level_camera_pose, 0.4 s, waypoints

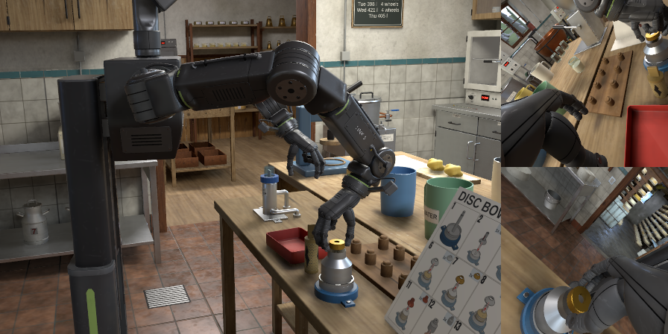R 177 428 1097, 1 100 0, -94 1 -33, 39, tips 13 13 104, 20 65 106, 6 66 105, -8 34 56, -18 32 50. L 137 344 1397, 0 100 0, -92 0 40, 60, tips 13 -3 104, 20 -76 105, 6 -75 105, -9 -34 55, -18 -32 50. Base. Camera 546, 0 23 97, 100 2 0
R544607524501600500406501467039t500500500i500500500m500500500r500500500l500500500 L534586599500600500408500540060t500500500i500500500m500500500r500500500l500500500 B500500500

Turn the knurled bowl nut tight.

R545607524500600500407500536014t500505500i500492500m500490500l501500500
